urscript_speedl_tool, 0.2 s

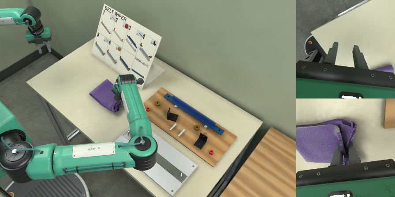R -151 1109 850, -22 95 21, 69 30 -66, 13. L -548 972 1091, 0 100 0, 98 0 22, 36. Base. Camera 1131, -1 79 62, 100 1 0

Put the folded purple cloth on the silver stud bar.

speedl(in_tool([0.000, -0.017, 0.001, 0.00, 0.00, 0.00]), a=5) # right
rq_move(240) # right
speedl(in_tool([0.000, 0.000, 0.000, 0.00, 0.00, 0.00]), a=5) # left
rq_move(173) # left
set_base([0.000, 0.000, 0.00])
